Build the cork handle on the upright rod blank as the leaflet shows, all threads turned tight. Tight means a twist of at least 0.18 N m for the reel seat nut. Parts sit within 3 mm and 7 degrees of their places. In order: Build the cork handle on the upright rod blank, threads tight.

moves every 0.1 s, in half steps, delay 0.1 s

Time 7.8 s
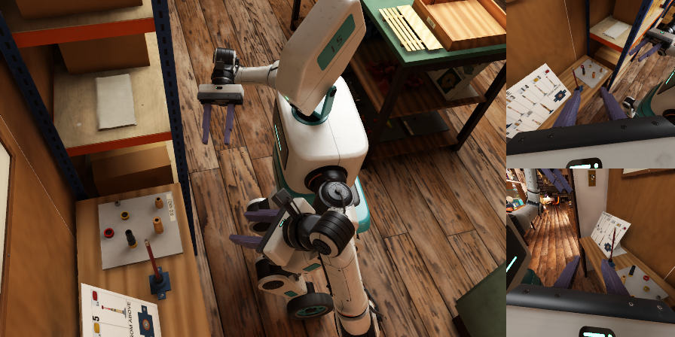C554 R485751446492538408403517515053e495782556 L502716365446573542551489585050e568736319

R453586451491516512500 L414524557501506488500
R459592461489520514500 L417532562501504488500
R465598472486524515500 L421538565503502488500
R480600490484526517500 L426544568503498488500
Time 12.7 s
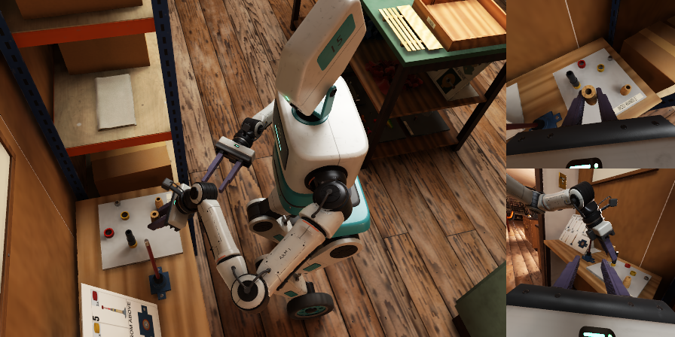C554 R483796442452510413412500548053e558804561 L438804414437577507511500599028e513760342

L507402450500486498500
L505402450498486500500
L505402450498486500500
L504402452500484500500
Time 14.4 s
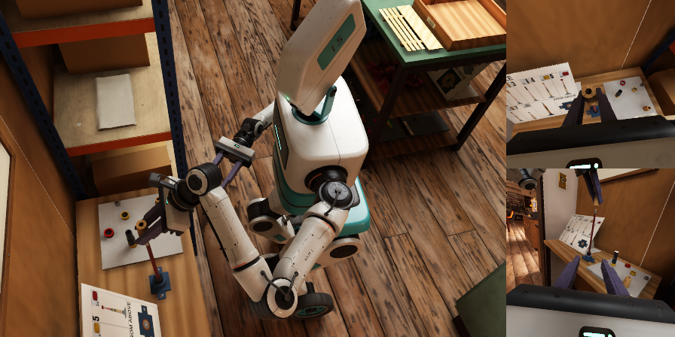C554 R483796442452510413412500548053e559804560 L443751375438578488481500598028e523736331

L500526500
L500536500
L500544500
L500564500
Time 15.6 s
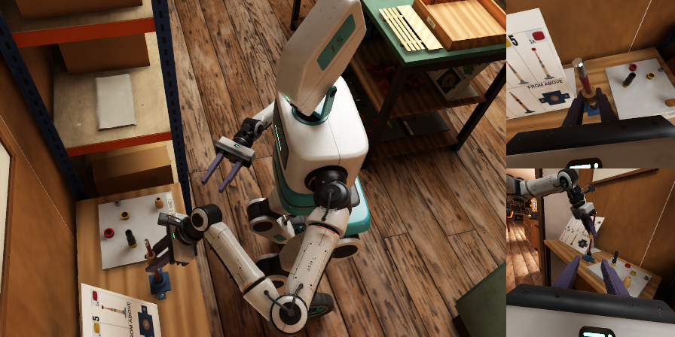C554 R483796442452510413412500548053e559805560 L442799375438578488480500598028e534755327

L500578500
L500554500
L500532500500500500524
L500514500
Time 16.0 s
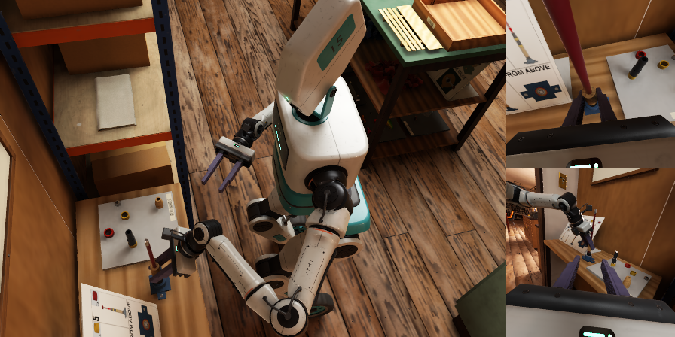C554 R483796442452510413412500548053e559805560 L443814375438578488480500598028e535760327

L500506502
hold
hold
hold
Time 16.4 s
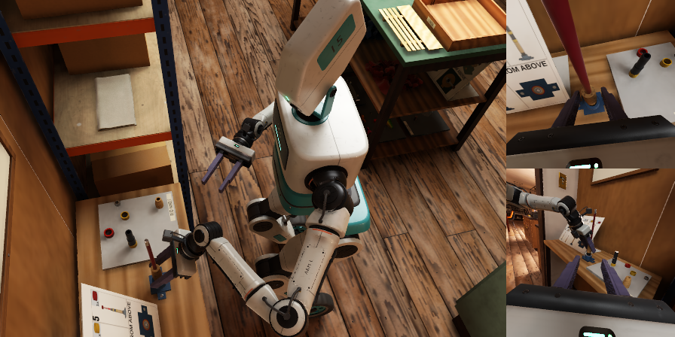C554 R483796442452510413412500548053e559805560 L443815375438578488480500598052e535761328

hold
L500500500
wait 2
L523500505
L548498512500500500493
L561500531501502496500
L554504555500504492500e484502507
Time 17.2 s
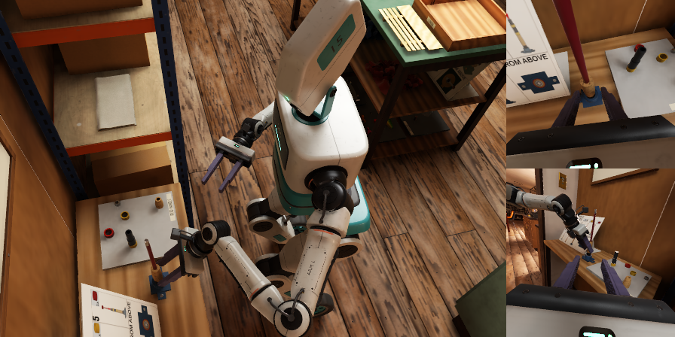C554 R483796442452510413412500548053e559805560 L449815377438578488481500598052e537760326

L513506574501506488500
L467506587501506484500
L439498585502508482500
R500500500 L429482575503510484500
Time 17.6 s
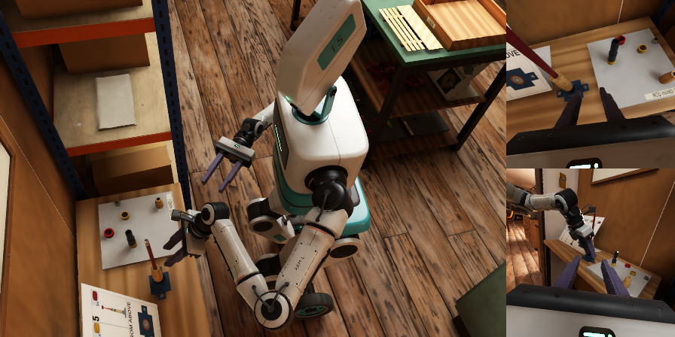C554 R483796442452510413412500548053e559804560 L449816394446584491485501599045e526763333

L423462553503508486500
L420450538503508486500
L423454526503508488500
L431472518502506490500
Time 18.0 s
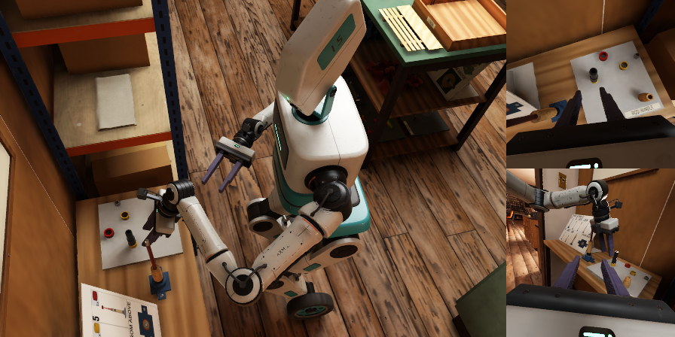C554 R483796442452510413412500548053e559804560 L430807405456590496492500600045e505759349

L453502508
L477524503
L492522498
hold
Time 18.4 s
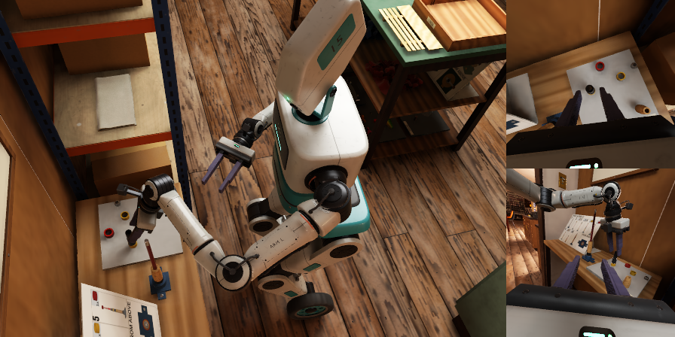C554 R483796442452510413412500548053e559804560 L424809407459591497493500600045e502759354

L500502498500500500500
hold
hold
L496516501
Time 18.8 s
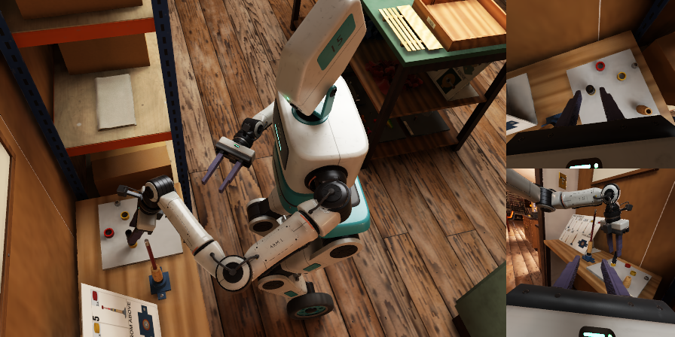C554 R483796442452510413412500548053e559804560 L424809406459591497494500600045e502759354

L490532500
L488542499
L486544499
L488538499
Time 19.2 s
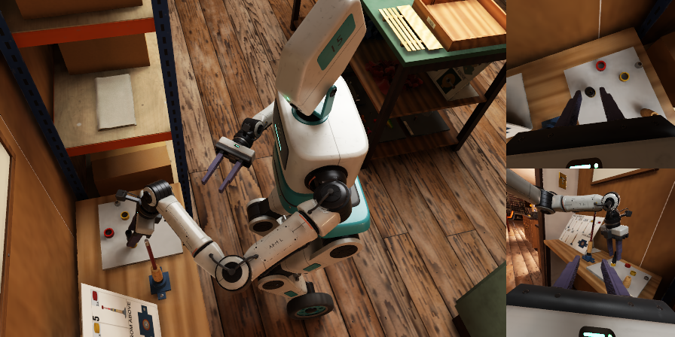C554 R483796442452510413412500548053e559804560 L421818406459591497493500600045e502763356

L492524498500500500460
L496512499500500500460
L498506500500500500460
L500502500500500502470
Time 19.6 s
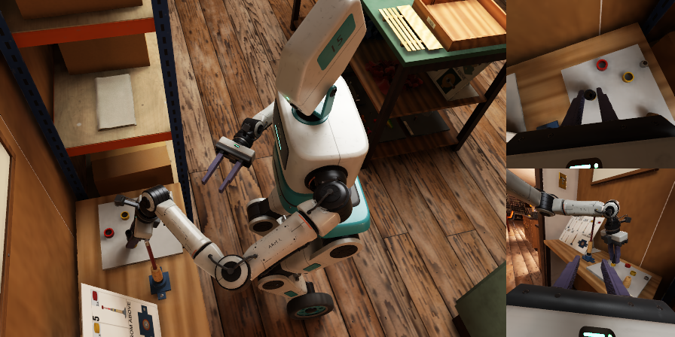C554 R483796442452510413412500548053e559804560 L420821406459591497494500600023e502764356

L500502500
L500502500500500500500
hold
hold
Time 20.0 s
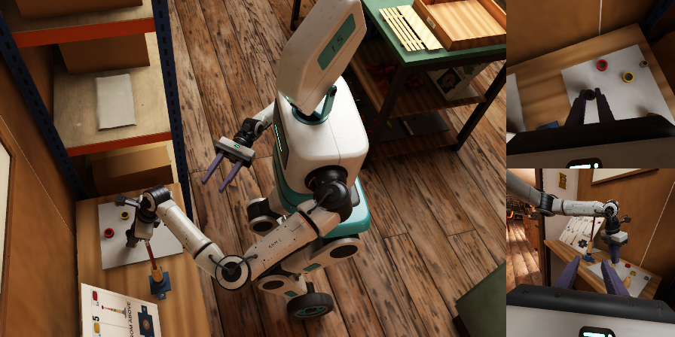C554 R483796442452510413412500548053e559804560 L420821406458591497494500600022e502764356

hold
L500478500
L500450498
L506422489500498500500
L516406481500496500500e503452476
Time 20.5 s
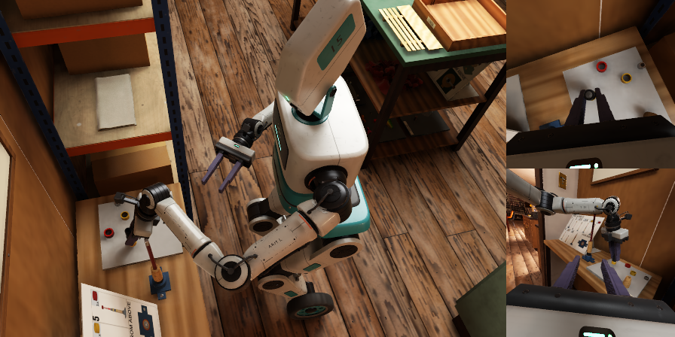C554 R483796442452510413412500548053e559804560 L420814406458591497493500600022e502760355

L522398474500496500500
L525398471500496498500
L525400471500494498500
L525400469
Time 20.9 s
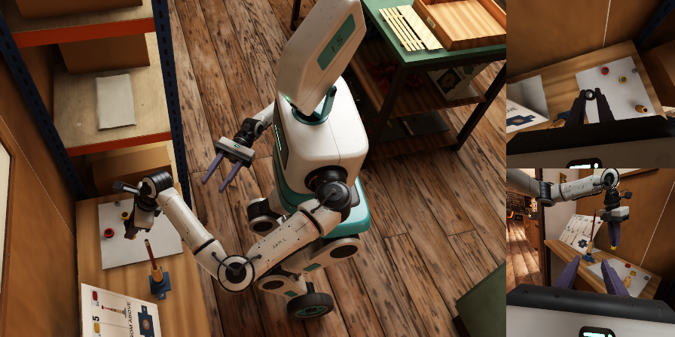C554 R483796442452510413412500548053e559804560 L425792400458591496490500600022e503749350

L525398471498496500500
L525398471500494498500
L525400471500494498500
L523400468500494500500e515430489
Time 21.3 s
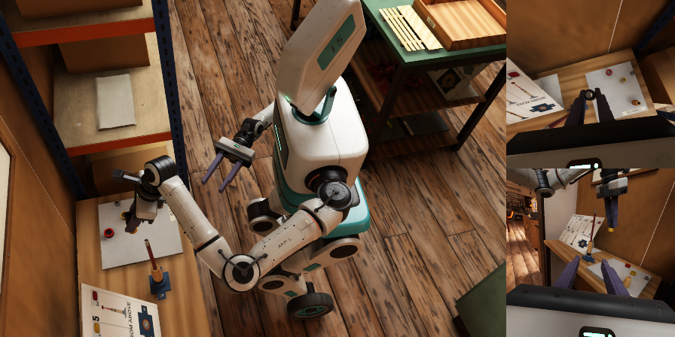C554 R483796442452510413412500548053e559804560 L430772394459591495487500599022e504742347

L525400469498494500500e526412485
L530406466e534412485
L539438451500496500500e546448469
L546472436e559474455
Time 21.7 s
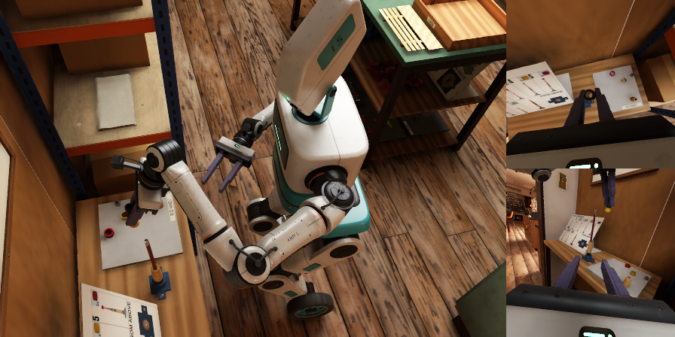C554 R483796442452510413412500548053e559804560 L436751387459591492483501599022e510725344

L541496443e552494458
L528504463500498498500e535504473
L514506483
hold
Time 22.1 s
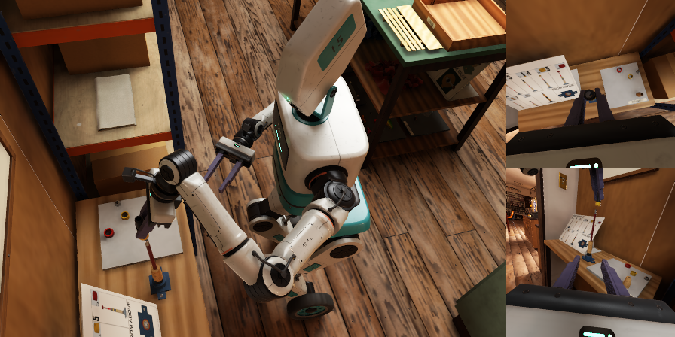C554 R483796442452510413412500548053e559805560 L444748376459591492481500598022e520722336

hold
hold
L500512500
L500524500
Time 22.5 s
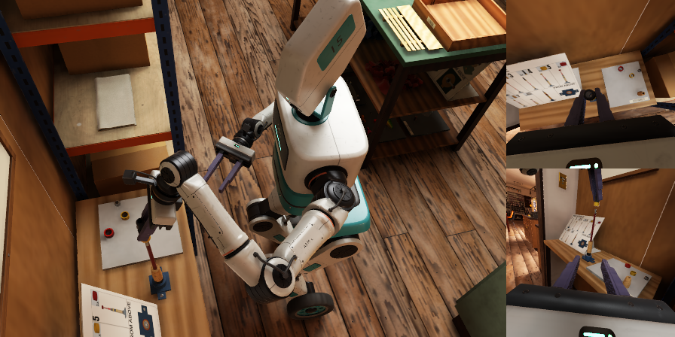C554 R483796442452510413412500548053e559805560 L445748375459591492481500598022e521722336

L500532498
L500538500
L500552500
L500572500
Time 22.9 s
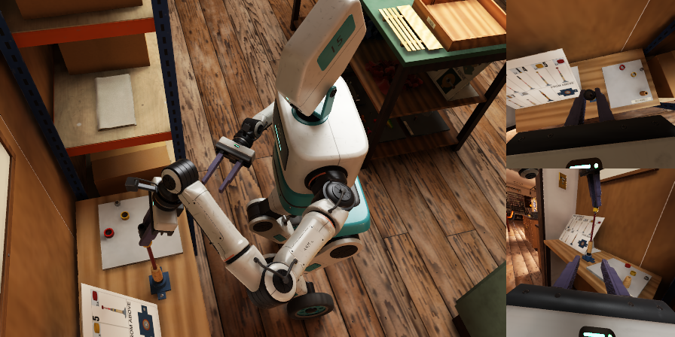C554 R483796442452510413412500548053e559805560 L445756375459591492481500598022e522725334

L500586498
L500594500
L500596500
L500596500
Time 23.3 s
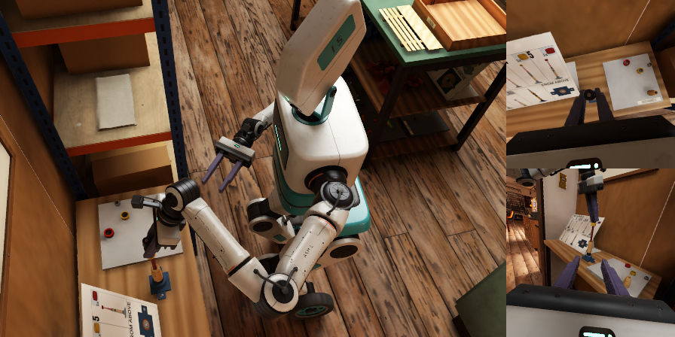C554 R483796442452510413412500548053e559805560 L445778375460591492481500598022e524736330

L500582500
L500568500e507518495
L500546500
L500526500500500500529
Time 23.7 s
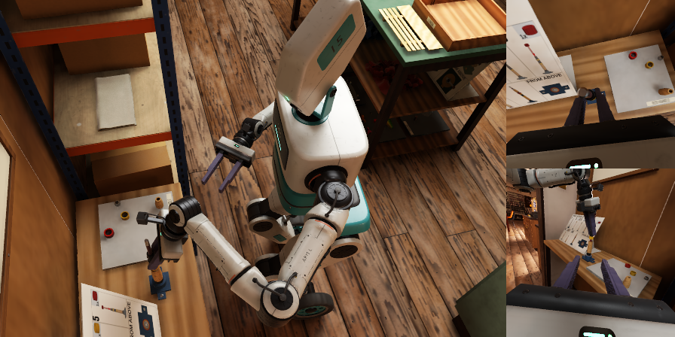C554 R483796442452510413412500548053e559805560 L445792375460591492481500598022e526740329

L500512500500500500500
L500506500
hold
hold
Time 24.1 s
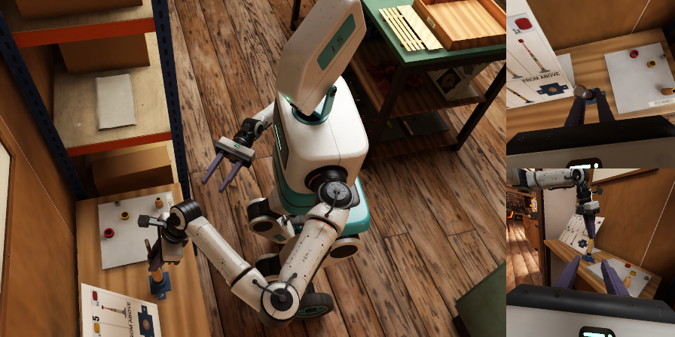C554 R483796442452510413412500548053e559804560 L445795375459591492481500598028e526741329

hold
hold
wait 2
L522490505
L541478511500500500496
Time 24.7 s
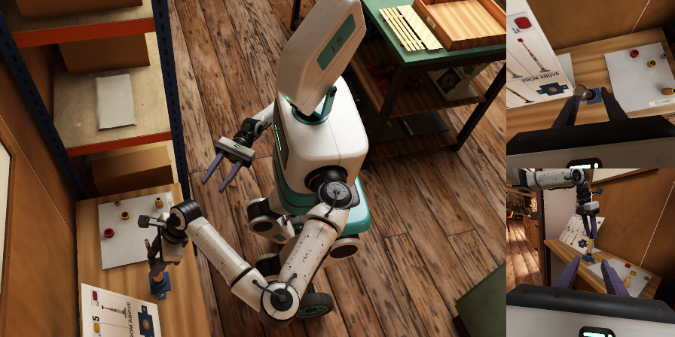C554 R483796442452510413412500548053e559804560 L445795375459591492481500598051e526741329

L549474527500502500500
L541482546500506500500
L501502564500508498500
L455522574500510498500
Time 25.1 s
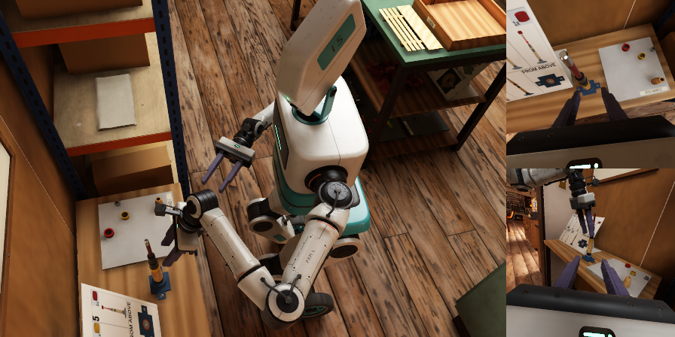C554 R483796442452510413412500548053e559804560 L454790382458591493484500599047e528740328

L434534580500512498500
L434536580500512498500e424508557
L434534578500512500500
L432532577502512500500
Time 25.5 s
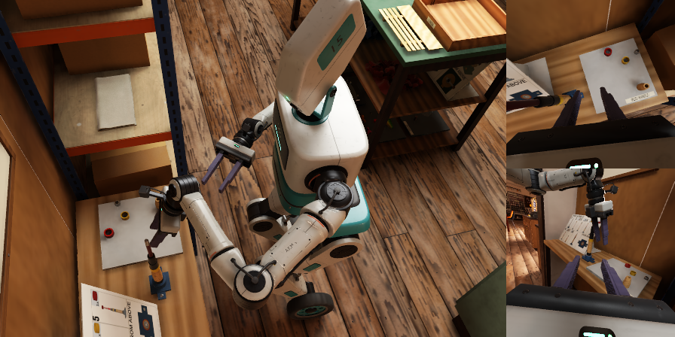C554 R483796442452510413412500548053e559804560 L439798402460592497493501600047e509742343

L432534577502512500500
L432534579500512500500
L432534579500512502500
L435536576500512502500
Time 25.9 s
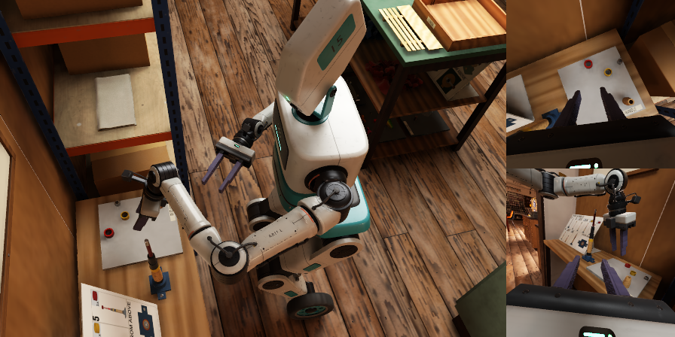C554 R483796442452510413412500548053e559804560 L426805417461592500501500600047e499745355

L439542567502510500500
L447546556502508500500
L464546533
L481538510
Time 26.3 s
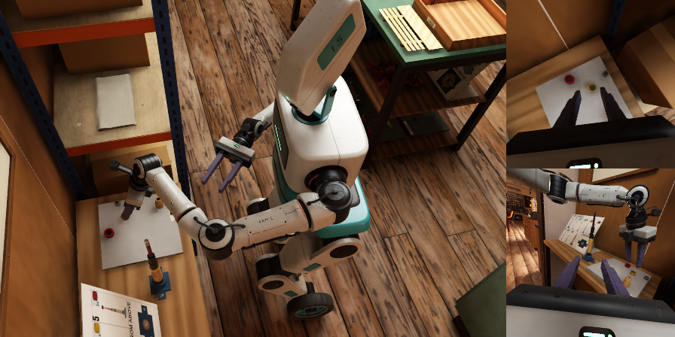C554 R483796442452510413412500548053e559804560 L414815431462593503507500600047e491750375

L492522498
L497508497500502502500
hold
hold
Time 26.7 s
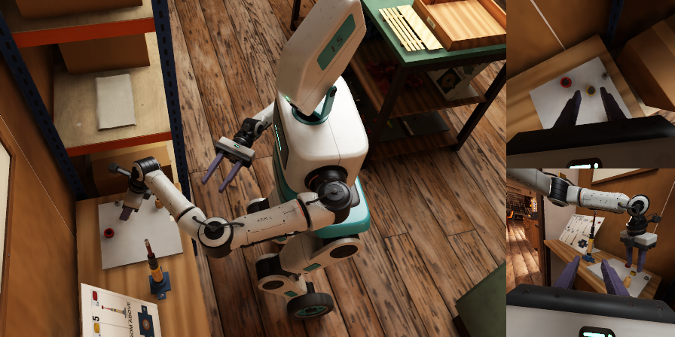C554 R483796442452510413412500548053e559804560 L413818431461592503508500600047e491752375

hold
hold
L494518501
L487534501
L487536501
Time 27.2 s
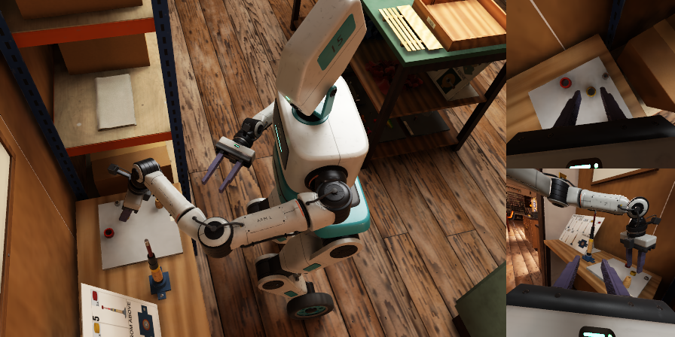C554 R483796442452510413412500548053e559804560 L411822431461592503508500600047e490754377

L489526502500500500460
L494516501502500502460
L498508500502500500460
L500504498500500500500
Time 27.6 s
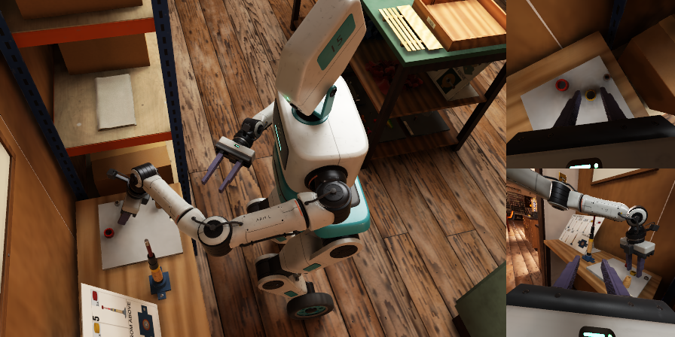C554 R483796442452510413412500548053e559804560 L410826431461592503508500600047e490756378

L500500502500500500460
L500500500500500500474
L500500500
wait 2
L500476500
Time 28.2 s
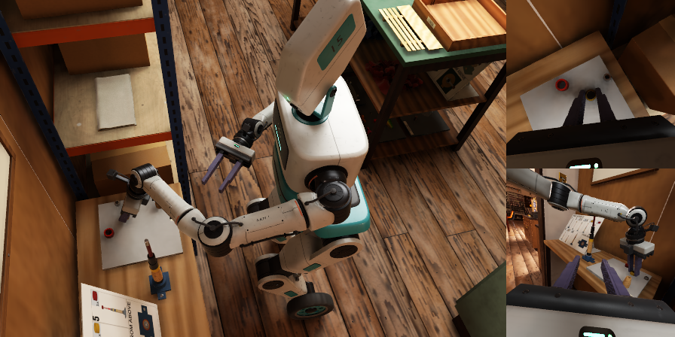C554 R483796442452510413412500548053e559804560 L410826431461592504508500600025e491756378

L503450497500498500500
L512428480500496500500
L524416462498494500500
L532412447500492498500
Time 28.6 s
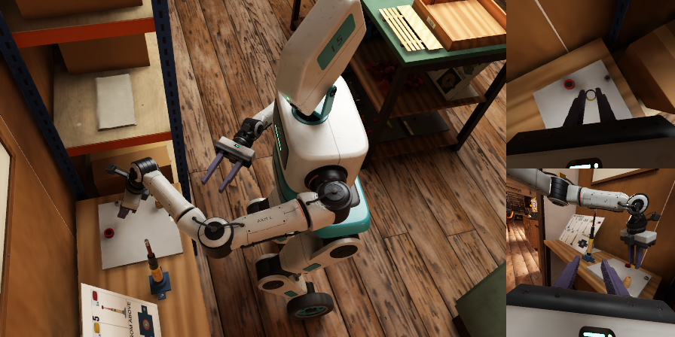C554 R483796442452510413412500548053e559804560 L412814429460592503506500600025e491751375

L535414442500490498500
L537418441500490498500
L539416443498492498500e525452452
L537416441498492498500
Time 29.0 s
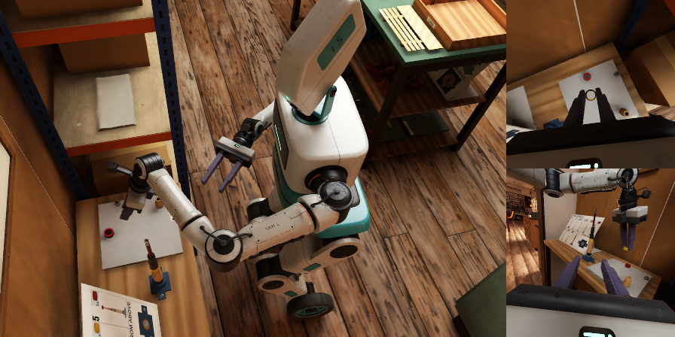C554 R483796442452510413412500548053e559804560 L419795416460592500499499600025e495743362

L537416441500490498500
L537416441500490498500
L537416441498490500500
L537416441498490500500
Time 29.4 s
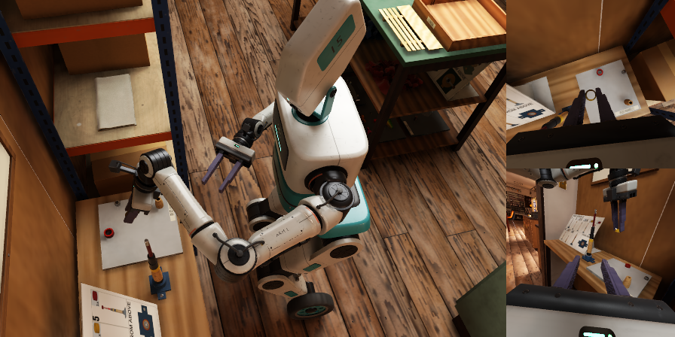C554 R483796442452510413412500548053e559805560 L427777403461592497493500600025e502733352

L537414441500490498500
L537416442500490498500
L537420441500490498500
L541444433498492498500
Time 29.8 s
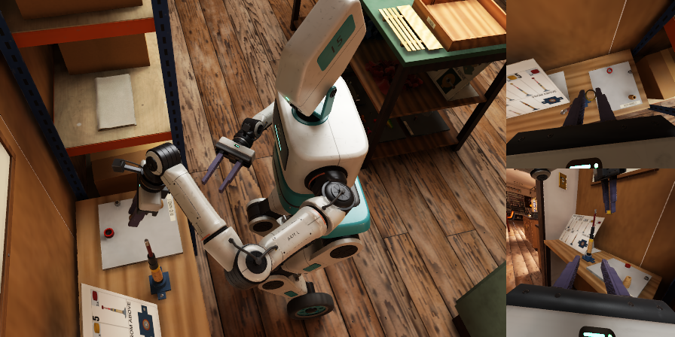C554 R483796442452510413412500548053e559805560 L436758390461592494485500599025e509726345

L544470428498494500500
L535492440500494500500
L525504460
L512508480
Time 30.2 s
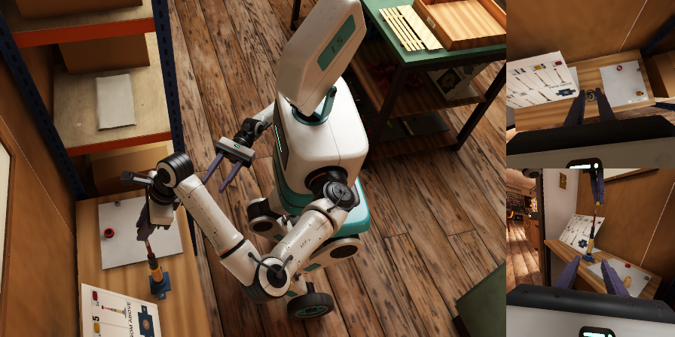C554 R483796442452510413412500548053e559805560 L444752377461592493480499598025e518724337

hold
hold
hold
L500514502
